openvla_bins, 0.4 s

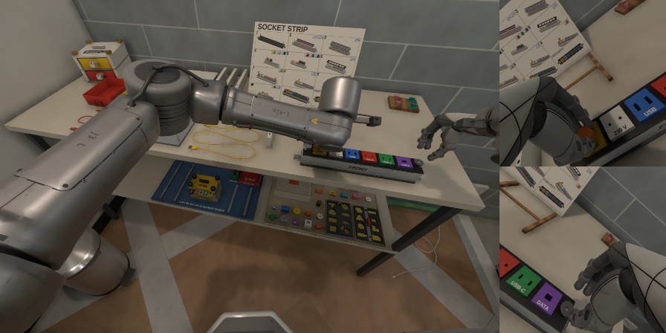R 495 -45 582, 1 66 75, 15 -75 65, 28, tips 15 28 134, 25 73 136, 7 73 135, -11 43 71. L 223 -70 647, 1 68 73, -22 71 -67, 13, tips 16 -35 134, 25 -63 135, 6 -66 135, -11 -46 60. Base. Camera 1368, 0 -66 -75

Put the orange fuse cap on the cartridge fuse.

128 128 128 128 128 128 70 128 128 128 128 128 128 128 128 128 128 128 128 128 132 132 127 128 128 0 127 128 128 128 128 128 128 128 128 128 128 128 128 128 128
